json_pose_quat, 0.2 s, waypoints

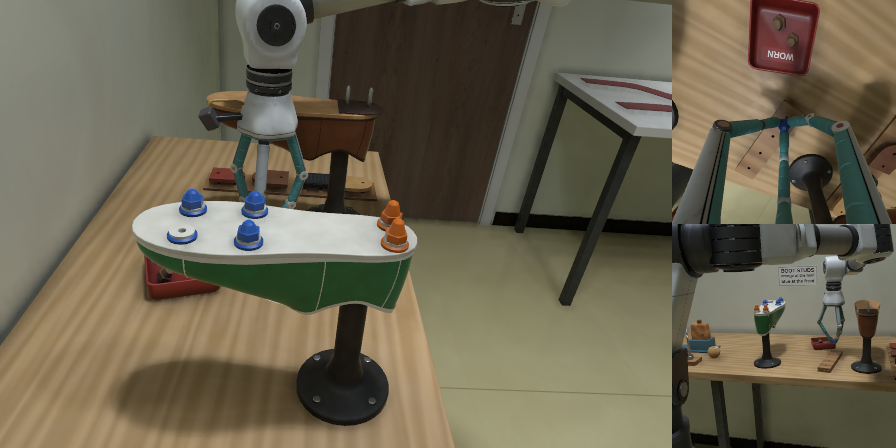R 633 -410 69, 0 0 -100, -19 -98 0, 13, tips 0 -13 198, 11 6 198, -11 7 198. Camera 663 265 477, -17 -84 -51, -98 15 9
{"arm": {"position": [0.633, -0.410, 0.069], "rotation": [0.000, 0.995, -0.097, 0.001], "gripper": 0.013, "thumb": [0.000, -0.013, 0.198], "index": [0.011, 0.006, 0.198], "middle": [-0.011, 0.007, 0.198]}}

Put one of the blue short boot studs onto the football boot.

{"arm": {"position": [0.636, -0.391, 0.119], "rotation": [0.000, 1.000, -0.006, 0.001], "gripper": 0.000, "thumb": [0.000, 0.002, 0.193], "index": [-0.008, -0.005, 0.190], "middle": [0.008, -0.005, 0.190]}}
